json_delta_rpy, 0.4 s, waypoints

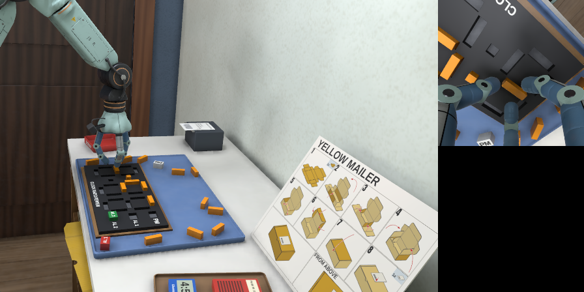R 358 159 917, 2 -4 -100, -36 93 -4, 30, tips 0 -23 146, 20 11 147, -19 12 147. Base. Camera 417 -1121 1463, 18 92 -35, 98 -15 10

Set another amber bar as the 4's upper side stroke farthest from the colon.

{"arm": {"position": {"x": -60.4, "y": 73.0, "z": -6.6}, "rotation": {"roll": 1.8, "pitch": 0.5, "yaw": 10.0}, "thumb": {"thumb_x": 0.0, "thumb_y": -0.4, "thumb_z": -0.1}, "index": {"index_x": 0.0, "index_y": -0.1, "index_z": 0.0}, "middle": {"middle_x": -0.1, "middle_y": 0.1, "middle_z": 0.0}}, "base": {"forward": 0.0, "left": -0.1, "turn_left": 0.0}}
